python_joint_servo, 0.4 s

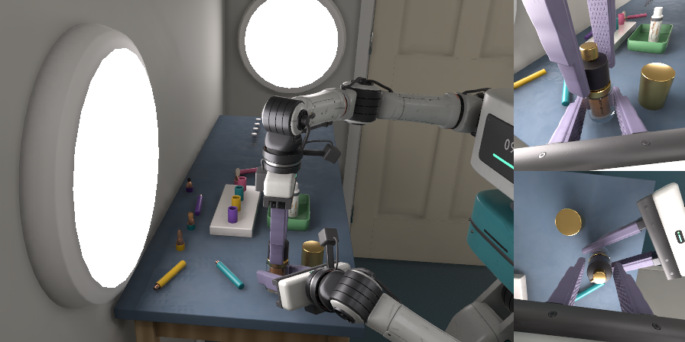R joints 96 3 -85 54 -88 97 -113, 560 -18 88, 0 0 -100, 27 96 0, 49. L joints 40 26 -41 92 -99 51 -38, 563 -26 26, 32 -85 -42, -93 -36 0, 43. Torso joints 227. Base. Camera 703 761 590, -12 -91 -40, -99 12 2
right.servo_j([1.678, 0.057, -1.490, 0.951, -1.536, 1.701, -1.971])
right.gripper.move(0.049)
left.servo_j([0.699, 0.455, -0.719, 1.602, -1.733, 0.885, -0.667])
left.gripper.move(0.043)
torso.move(0.227)
base.move(0.000, 0.000, 0.000)

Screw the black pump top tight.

right.servo_j([1.678, 0.056, -1.491, 0.951, -1.535, 1.701, -1.968])
right.gripper.move(0.044)
left.servo_j([0.699, 0.455, -0.719, 1.604, -1.733, 0.885, -0.667])
left.gripper.move(0.033)
